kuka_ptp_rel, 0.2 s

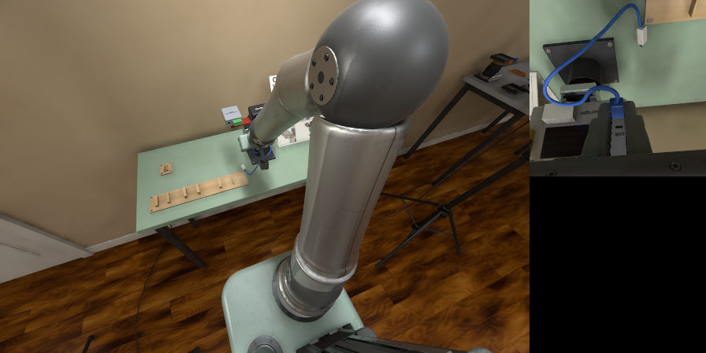R joints 19 9 17 134 -50 2 48, 513 -17 141, 59 -1 -81, 2 100 0, 12. Torso joints 463. Base. Camera 1 124 665, 56 -21 -81, -35 -94 0

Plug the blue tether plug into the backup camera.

PTP_REL {A1 1.71, A2 1.10, A3 1.53, A4 -1.53, A5 0.25, A6 0.40, A7 -0.97}
GRIP(0.0)
